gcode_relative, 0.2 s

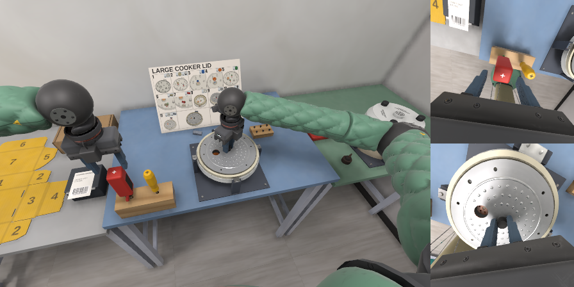R 617 -145 119, -1 0 -100, 63 -78 -1, 21. L 493 215 251, 0 0 -100, 6 -100 0, 62. Base. Head -10 48. Camera 141 -12 688, 66 -11 -74, -17 -99 0

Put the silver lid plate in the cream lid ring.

T1 G91 G1 X0.0 Y-0.1 Z-4.5 A0.0 B0.0 C0.0 S0.0
